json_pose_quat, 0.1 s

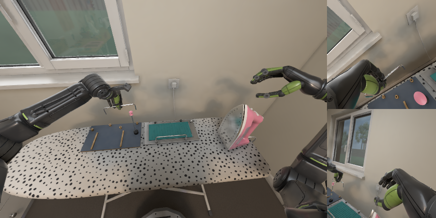R 426 -372 1202, 36 67 -65, 79 15 60, 36, tips 15 22 124, 21 72 125, 4 73 125, -12 73 122, -27 75 109. L 593 176 1013, 0 0 -100, -100 0 0, 0, tips 15 -41 124, 21 -51 125, 4 -52 124, -12 -49 121, -27 -48 109. Base. Head -6 43. Camera 106 -9 1433, 73 -7 -68, -10 -100 0
{"right": {"position": [0.426, -0.372, 1.202], "rotation": [0.039, -0.498, -0.759, -0.419], "gripper": 0.036, "thumb": [0.015, 0.022, 0.124], "index": [0.021, 0.072, 0.125], "middle": [0.004, 0.073, 0.125], "ring": [-0.012, 0.073, 0.122], "little": [-0.027, 0.075, 0.109]}, "left": {"position": [0.593, 0.176, 1.013], "rotation": [0.002, 0.708, -0.706, 0.002], "gripper": 0.000, "thumb": [0.015, -0.041, 0.124], "index": [0.021, -0.051, 0.125], "middle": [0.004, -0.052, 0.124], "ring": [-0.012, -0.049, 0.121], "little": [-0.027, -0.048, 0.109]}, "base": [0.000, 0.000, 0.000], "head": [-0.098, 0.750]}

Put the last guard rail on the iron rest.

{"right": {"thumb": [0.015, 0.021, 0.125], "middle": [0.004, 0.073, 0.126], "ring": [-0.012, 0.074, 0.122]}, "left": {"position": [0.596, 0.159, 1.056], "rotation": [0.004, 0.705, -0.709, -0.002], "thumb": [0.016, -0.045, 0.123], "index": [0.021, -0.047, 0.124], "middle": [0.004, -0.051, 0.124], "ring": [-0.012, -0.048, 0.121]}, "head": [-0.100, 0.750]}
